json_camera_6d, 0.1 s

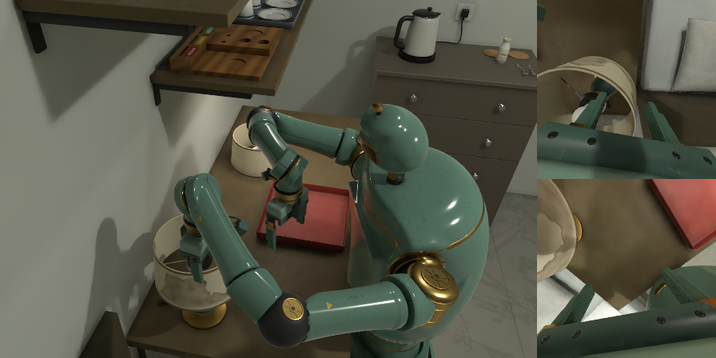R 47 135 1166, 0 78 62, 64 -48 60, 110. L -139 194 1014, 0 78 62, -37 57 -73, 63. Base. Camera 1083, 1 -78 -62
{"right": {"position": [0.047, 0.135, 1.166], "rotation": [-0.766, -0.404, 0.500, 0.643, -0.476, 0.600], "gripper": 0.110}, "left": {"position": [-0.139, 0.194, 1.014], "rotation": [0.928, 0.234, -0.290, -0.373, 0.575, -0.729], "gripper": 0.063}, "base": [0.000, 0.000, 0.000]}

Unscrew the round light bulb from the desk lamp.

{"right": {"position": [0.047, 0.135, 1.166], "rotation": [-0.766, -0.403, 0.500, 0.643, -0.475, 0.601], "gripper": 0.110}, "left": {"position": [-0.154, 0.175, 1.040], "rotation": [0.739, 0.428, -0.521, -0.674, 0.455, -0.582], "gripper": 0.063}, "base": [0.000, 0.000, 0.000]}
